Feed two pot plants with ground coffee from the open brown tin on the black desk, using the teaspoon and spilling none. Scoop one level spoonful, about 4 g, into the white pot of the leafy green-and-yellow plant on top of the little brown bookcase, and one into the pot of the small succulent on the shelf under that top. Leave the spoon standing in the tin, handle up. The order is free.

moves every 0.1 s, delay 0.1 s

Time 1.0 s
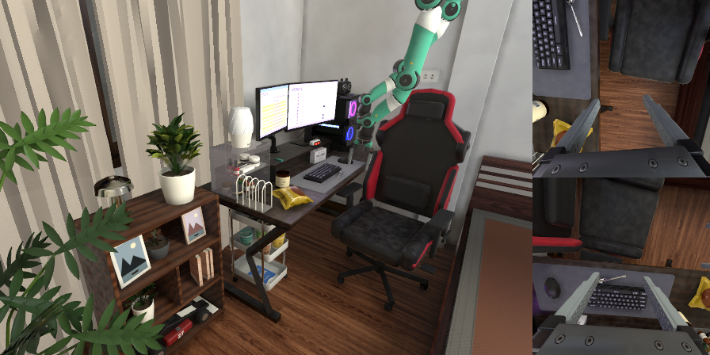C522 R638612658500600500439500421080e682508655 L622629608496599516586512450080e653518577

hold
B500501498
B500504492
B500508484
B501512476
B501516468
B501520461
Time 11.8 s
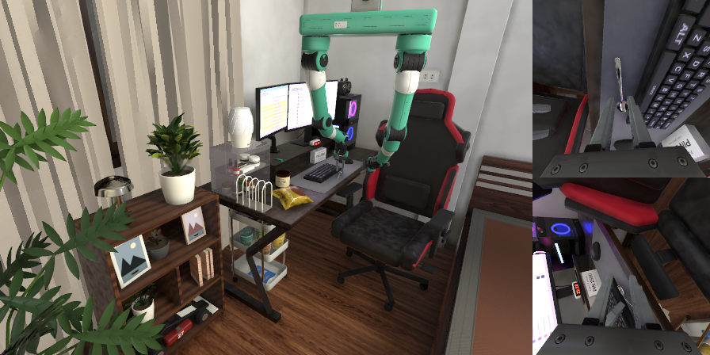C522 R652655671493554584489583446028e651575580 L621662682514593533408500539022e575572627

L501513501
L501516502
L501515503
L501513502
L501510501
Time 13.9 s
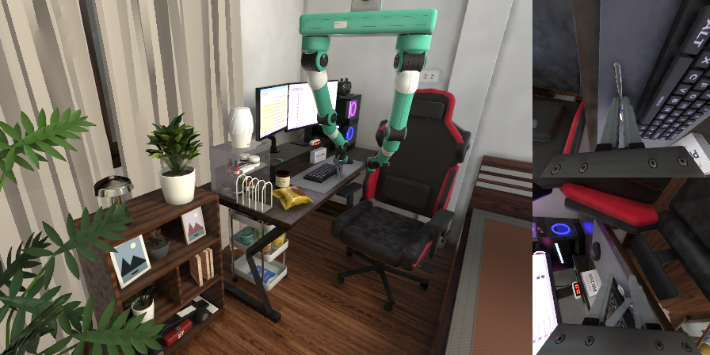C522 R652655671493553584489583446028e651575580 L622670683514593533408500539005e582568634

L500500500500500500506
hold
hold
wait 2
R496497497503495497500 L500497500
R491494494505490493500 L500494500
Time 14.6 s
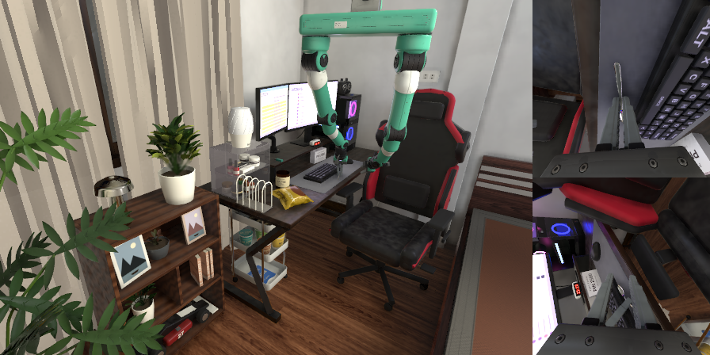C522 R652655671493553584489583446028e651575580 L622670683514593533408500539005e582568634

R487493491507486490500 L499489500
R486492490507485489500 L500485500
R486492489508485489500 L505480501500500497500
R485492489508486490500 L511478500499500494500
R484492487508486490500 L520478500498501489500
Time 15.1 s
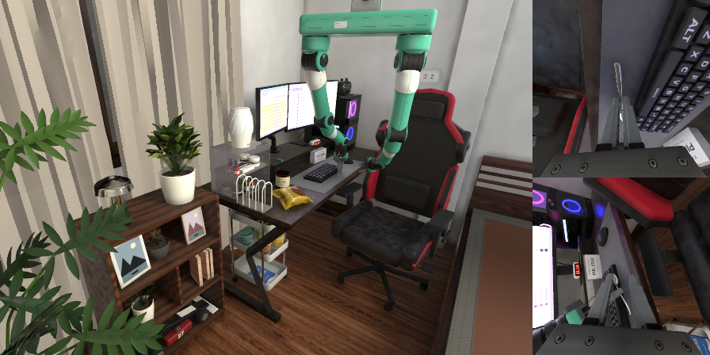C522 R646652668483547587512588455028e650576576 L623664684515593533408501539005e577571629

R484492487508485490500 L526479500498502484500
R484492486508485490500 L527479498498502481500
R482493485508485490500 L522479495498501480500
R481493483508486490500 L514480491498500480500
R481493482509486491500 L505481487498500480500
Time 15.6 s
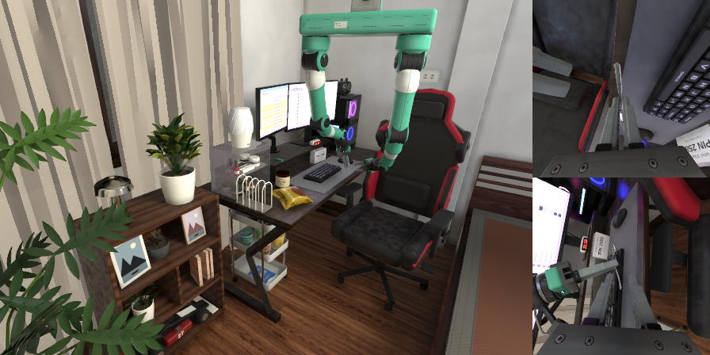C522 R638648661470540587536589472028e649576571 L633654682538588529412525540005e571573625

R481492481509486491500 L495483481497499481500
R482493482508486492500 L488484478497498482500
R488496488505491495500 L489490483498498488500
hold
R499500500
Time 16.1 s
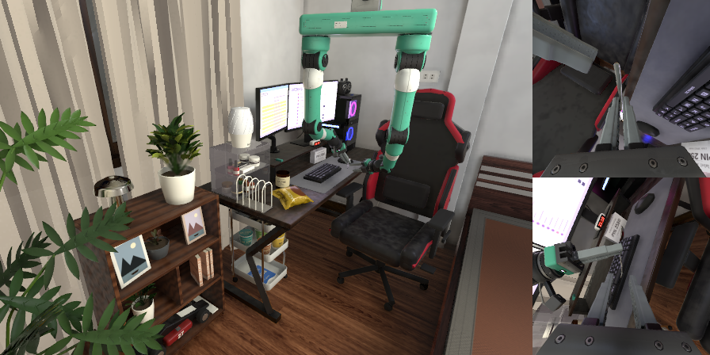C522 R630645653457534583552585492028e648576567 L631646674561575526422550537005e559576614

hold
R500500500500500500500 L499500500500500500500
hold
L500500500
R498501504
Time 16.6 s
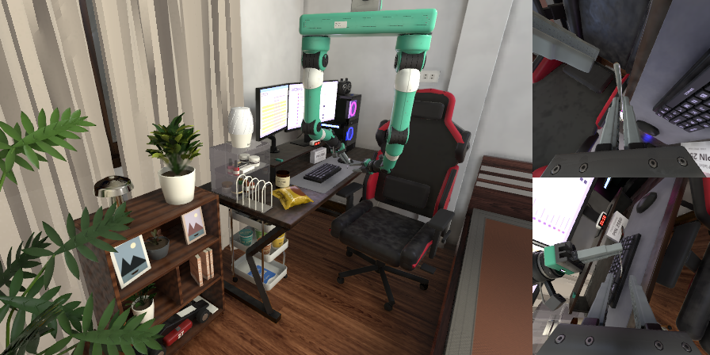C522 R630645653456534583552585493028e648576567 L631645674562574527422551536005e559576613

R494504510500499500500
R491507517
R490509520
R489508519500500499500
R490507517
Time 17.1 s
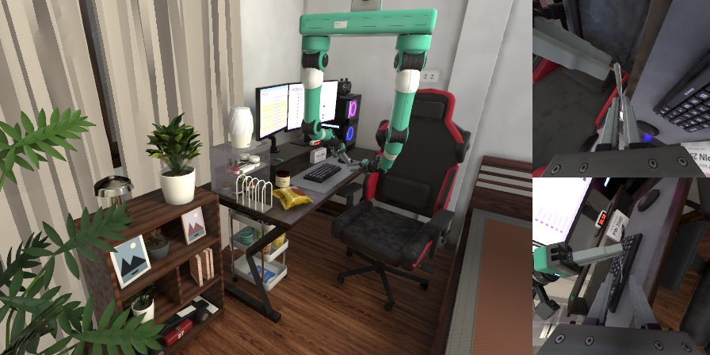C522 R627648659455534583552585494028e650576575 L631646674562574527422551536005e559576613

R493505512
R497503507
hold
hold
hold
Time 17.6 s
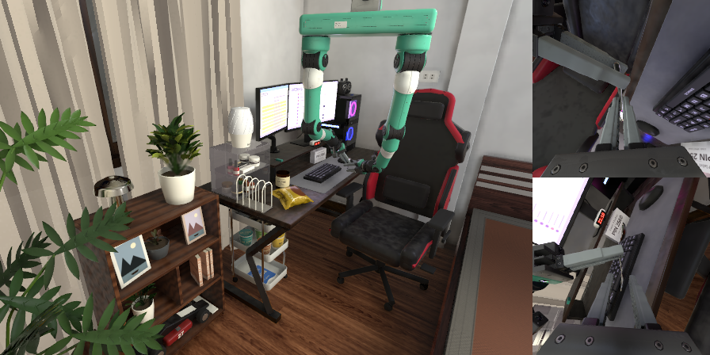C522 R624650664456534583553584494028e651575584 L631646674562574527422551536005e559576613

R500500500500500500472
hold
hold
hold
hold
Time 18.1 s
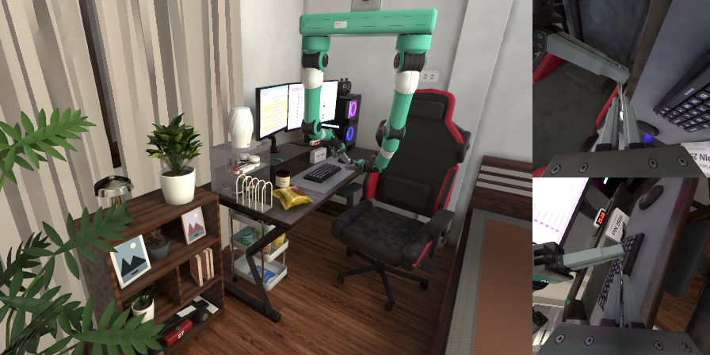C522 R624650664456534583553584494002e651575584 L631646674562574526422551536005e559576613

hold
L500500500500500500525
hold
hold
hold
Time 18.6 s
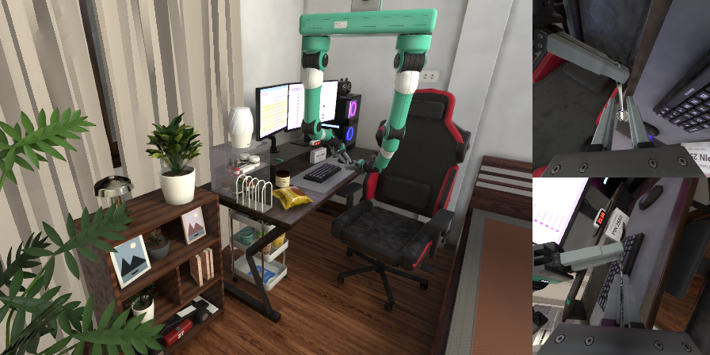C522 R624650664456534583553584494002e651575584 L631646674562574526422552536026e559576613

hold
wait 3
L497497499
L492490496
L487485494
L486484494
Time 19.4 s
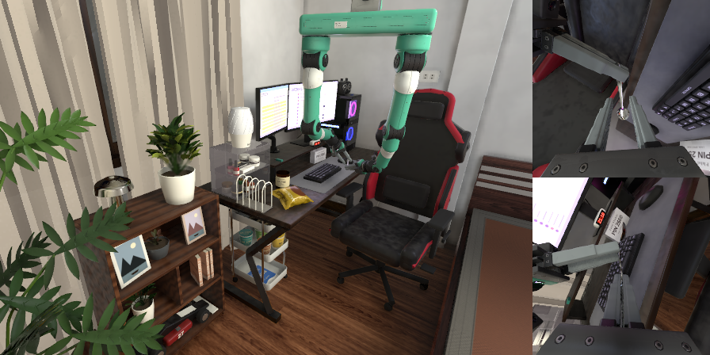C522 R624650664456534583553584494002e651575584 L629643673562574526422552536030e558576612

L489487495
hold
hold
hold
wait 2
R500498499e500499503 L500498500
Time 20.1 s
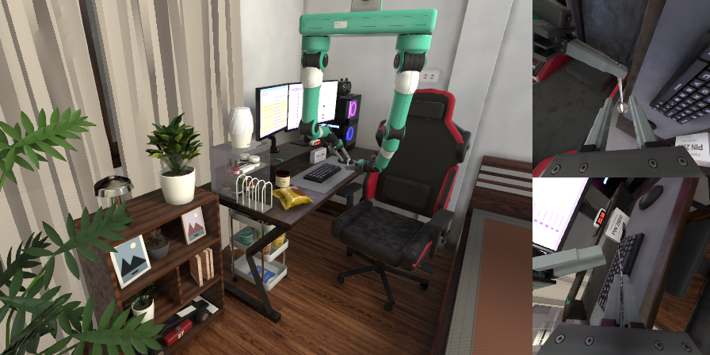C522 R624650664456534583553584494002e651575584 L625639672562574526422551536030e555576607

R500493500e500493503 L500493500e500493500
R500486500e500486502 L500486500e500486500
R500478500e500480497 L500479500e500480500
R500472500e500477490 L500472500e499476499
R500469500e500477488 L500470500e499475499
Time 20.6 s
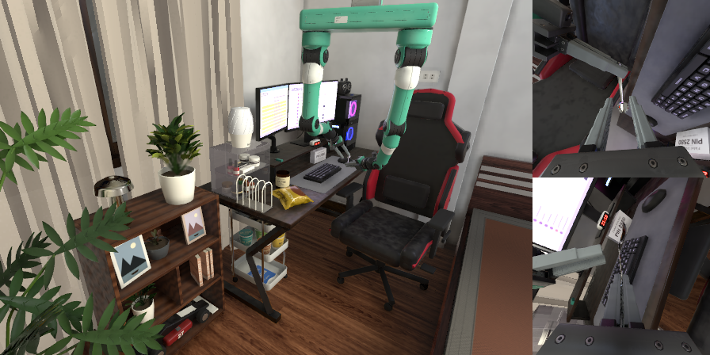C522 R624644664456534583553584494002e651570584 L625633672562574527422552536030e555571607

R501471500e500477491 L500472500e499475499
R501474500e500476497 L500475500e500476500
R500476500e500476501 L500477500e500476500
R500476500e500476501 L500476500e500476500
R500475500e500476500 L500476500e500476500
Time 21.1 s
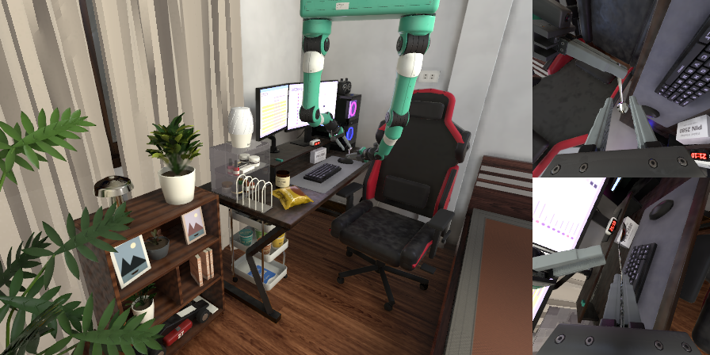C522 R624631664456534583553584494002e650559580 L625620672562574526422551536030e555559607

R500475500e500476500 L500475500e500476500
R500475500e500476500 L500476500e500476500
R500477500e500476504 L500477500e500476500
R500482500e501474515 L500482500e501476501
R500489500e501481517 L500489500e501483501
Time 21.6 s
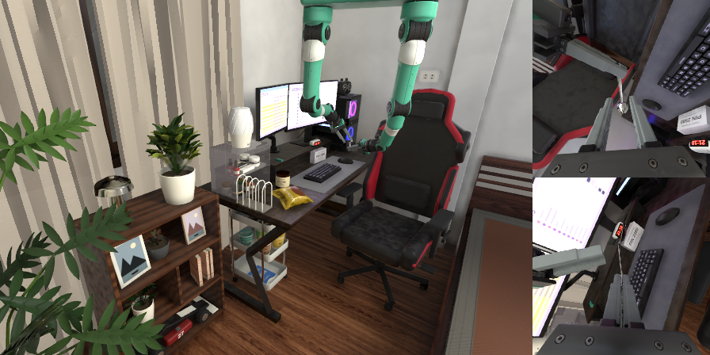C522 R624619664456534583553584494002e650547580 L625609672562574526422551536030e555548607

Re501491510 Le501493501
hold
L500500500
hold
hold
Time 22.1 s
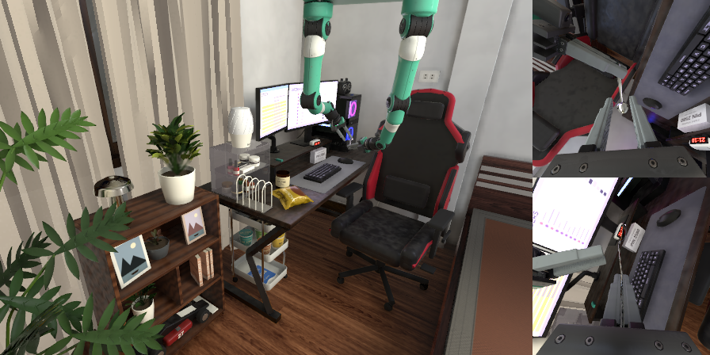C522 R624617664456534583553584494002e651542584 L625607672562574526422552536030e555543607

R506489504502501504500 L484507507504501505500
R513479509504503508500 L467514514508502511500
R517471510505504510500 L453520517510504515500
R518469509505504510500 L449522517510505517500
R519468508505504510500 L447522513509505517500
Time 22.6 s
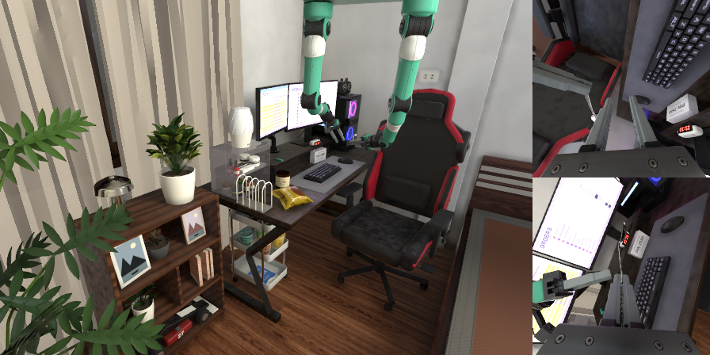C522 R629610666456526586545589496002e651543581 L613612677553579532418537544030e555543606

R519467507506504510500 L447521510508505518500
R519466504505503510500 L447520506507506518500
R519466502505503510500 L447520503506507518500
R519466500505502509500 L447520498504507518500
R518466499505502509500 L447519494502508519500
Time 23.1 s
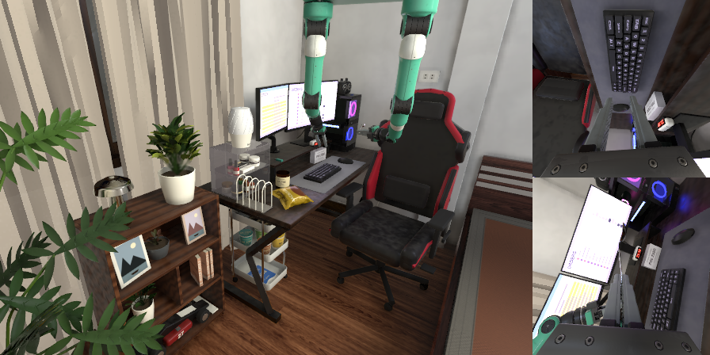C522 R638594668457512590530595501002e650543574 L589622681534586538417508555030e556543604

R517466497504501508500 L448519490500508519500
R516467495503501508500 L449518487500509518500
R516467492503500508500 L451518483498509518500
R515467490503500508500 L452517479497510517500
R514467489502500507500 L455516477495511517500
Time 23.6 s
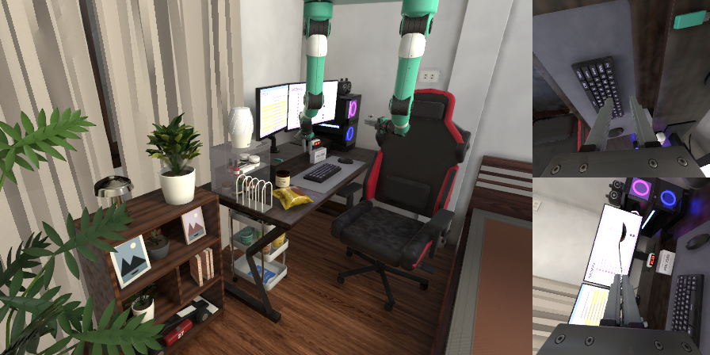C522 R646578666458502591517598506002e647543568 L565631676513593535427485567030e558543602

R513467488501499507500 L457516473494511516500
R512468486500499506500 L460515470493512515500
R511469485500498506500 L463514467492512513500
R509471483499498506500 L465513465490513512500
R507471482498498506500 L468512463489513512500
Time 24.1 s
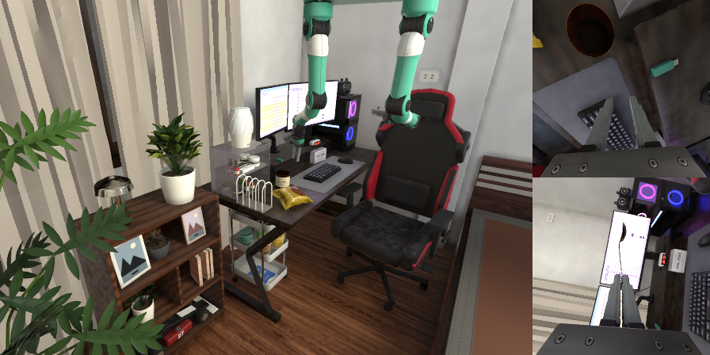C522 R652563659456497590507600506002e641542564 L546638663497597525446478581030e561542600

R505473480497498505500 L472512461489513511500
R503474479496498504500 L475511460488513509500
R502476479494498504500 L479510458487514507500
R500478479493498504500 L482509458487514506500
R498480478492498504500 L486508458487514504500
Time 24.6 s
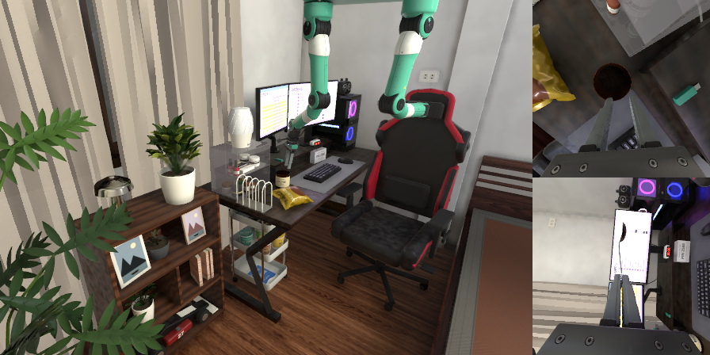C522 R654551649454501589499600498002e634541563 L533643645487599508468488594030e564542600

R497483478492498504500 L489507462488512503500
R498489486495499503500 L493504475492508502500
R499495494
hold
L500500500499500500500
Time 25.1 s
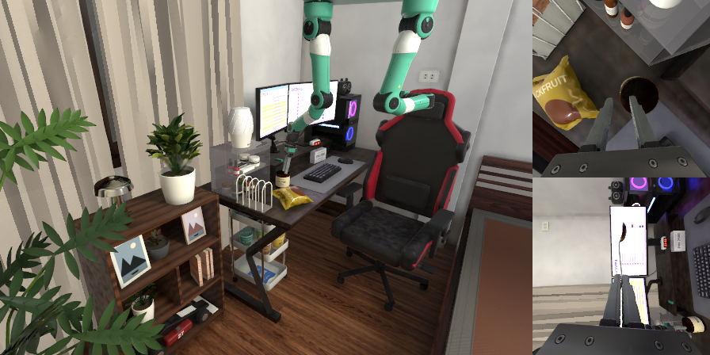C522 R653545642452506588494599490002e628540564 L529645632483599498482499598030e567542600

hold
hold
hold
L498507499
L497514499
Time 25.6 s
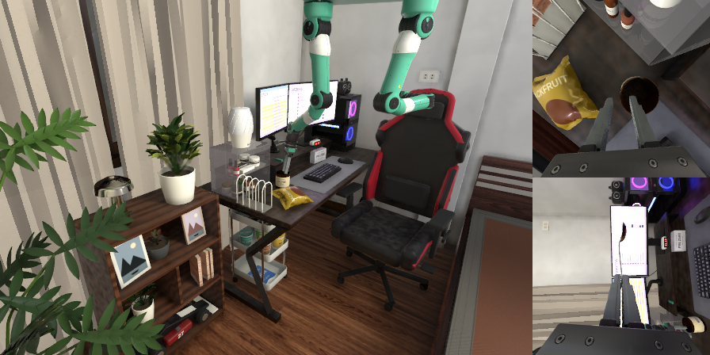C522 R653545642452506588494599490002e629540564 L529646632483599497482500598030e567542600

L498519499
L499520500
L500518500
L499515500
L500509500
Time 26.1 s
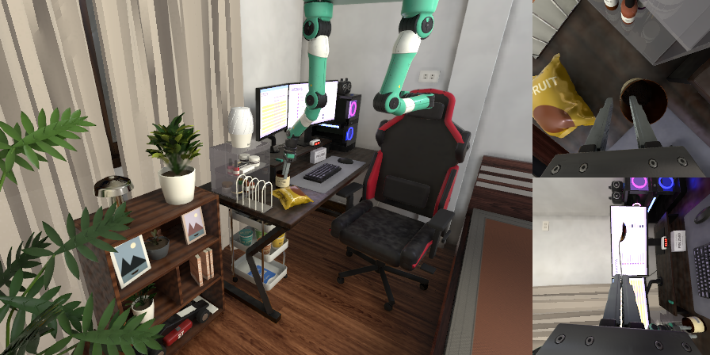C522 R653545642452506588494599490002e629540564 L528654632483599497482500598030e562543607

hold
hold
hold
L500500500500500500492
hold
L500500500500500501492
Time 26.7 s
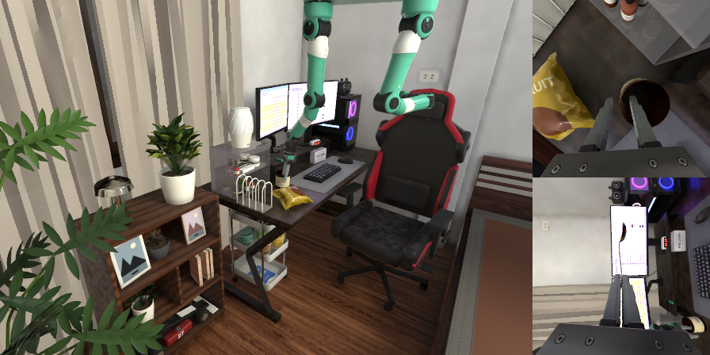C522 R653545642452506588494599490002e629540564 L528656632483599497482500598026e560543609

L500500500500500500492
L500500499500500500492
L500500500500500500494
L500500500500500500496
L500500500500500500497
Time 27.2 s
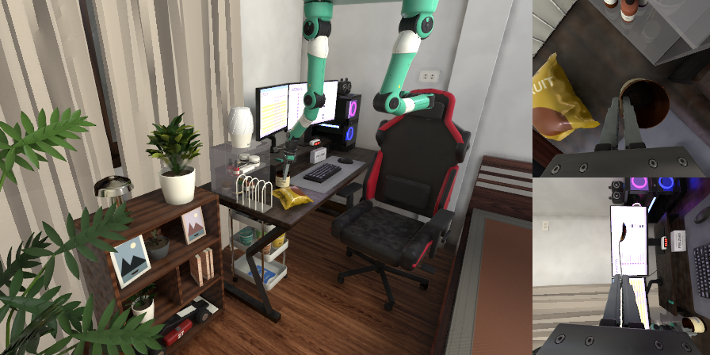C522 R653545642452506588494599490002e629540564 L528656632483598497482500598006e560543609

hold
hold
hold
hold
L501497500
L501493500
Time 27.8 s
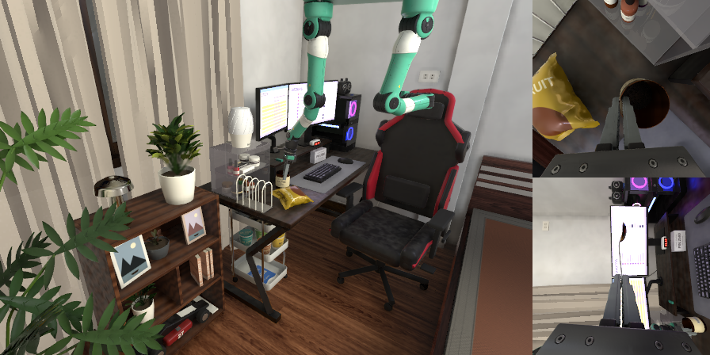C522 R653545642452506588494599490002e629540564 L528656632483598497482500598005e560543609

L500487500
L500481501
L502475502501502500500
L505474505501504501500
L512479512503510502500
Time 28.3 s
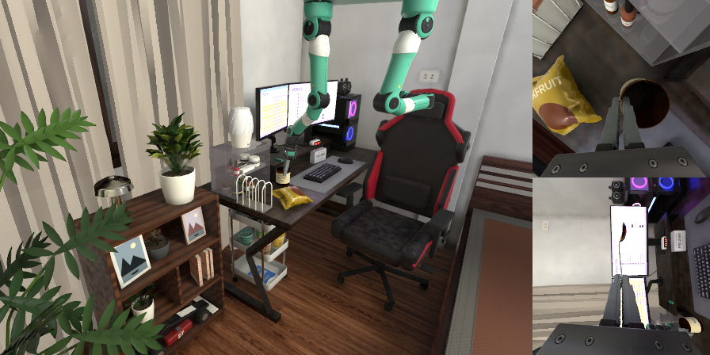C522 R653545642452506588494599490002e629540564 L529649632483599497483500598005e565543603

L518486521504515503500
L520490525506518503500
L519490527506519502500
L518489527506519502500
L518488528506519502500
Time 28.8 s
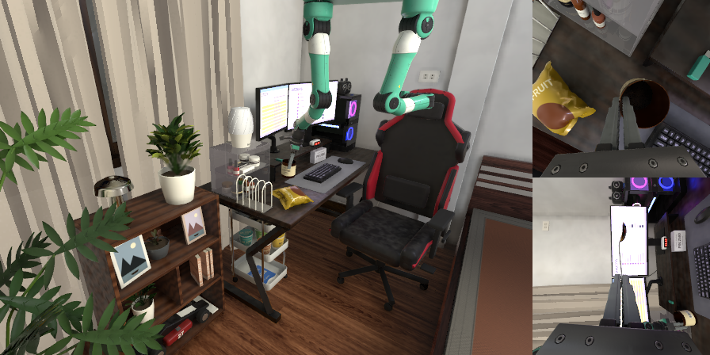C522 R653545642452506588494599490002e629540564 L536641641479598508506493600005e564541593

L519488528506518501500
L519487528506518501500
L520487529507518501500
L522487529507518501500
L524486528507518501500
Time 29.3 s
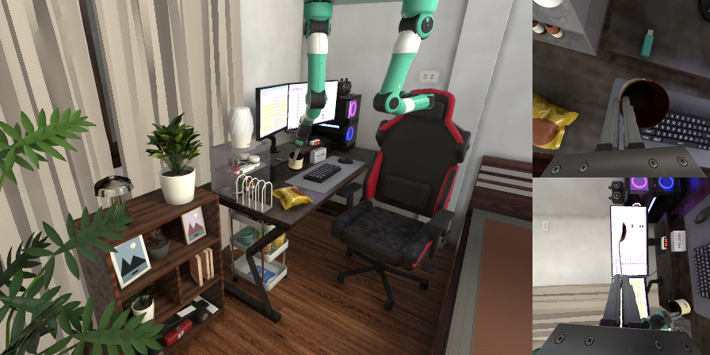C522 R653545642452506588494599490002e629540564 L545635654481595523535485592005e558540591

L525485528506518501500
L527485527506518501500
L529485526506518501500
L531484525507518501500
L532483524507518501500
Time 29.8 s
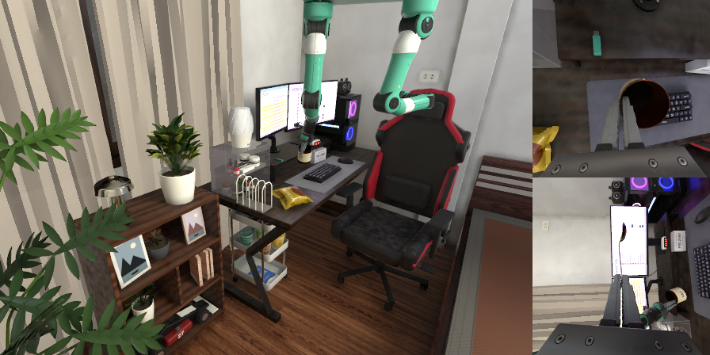C522 R653545642452506588494599490002e629540564 L558628667488592537561477576005e553541593

L534482523507518501500
L535482522507518501500
L537481520507518501500
L538480518507518501500
L540479517507518500500
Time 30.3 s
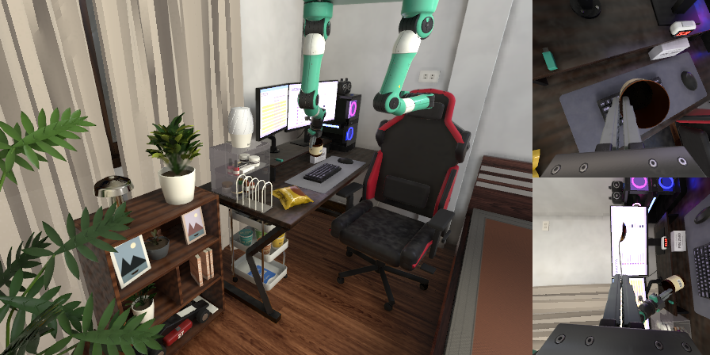C522 R653545642452506588494599490002e629540564 L574620677499587550581472551005e551542597

L540479515508518500500
L541479513508518500500
L543478511508517501500
L544476509508517501500
L544475507508517501500
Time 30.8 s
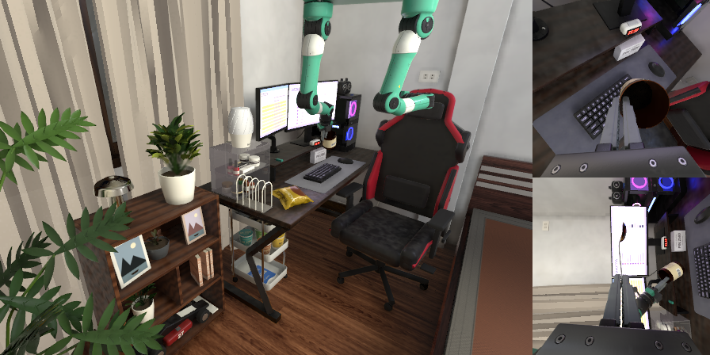C522 R653545642452506588494599490002e628540564 L594610684514580558592468522005e550542602

L545475505509517500500
L545475503509517500500
L546473500509518500500
L546473498509517500500
L547472496509517500500
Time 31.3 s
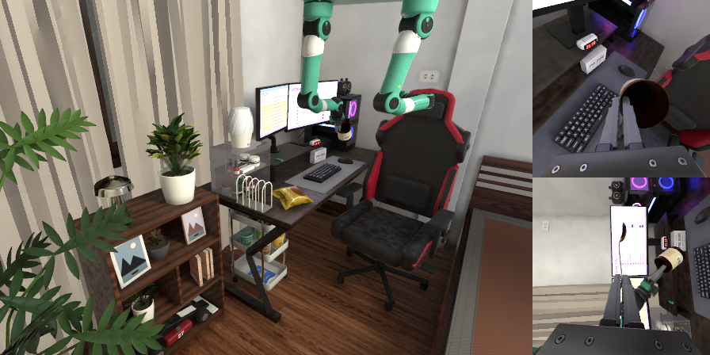C522 R653545642452506588494599490002e628540564 L615598686530572563595469491005e552543607

L547471494510517500500
L547468490510517500500
L548466486511517499500
L549464483512518499500
L548464482512517499500
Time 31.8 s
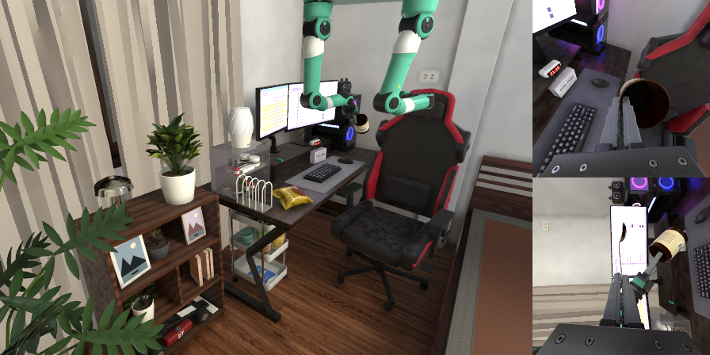C522 R653545642452506588494599490002e628540564 L638583681547561563588473461005e557543611

L542468484511515499500
L535474486508512499500
L521484492505508499500
hold
hold
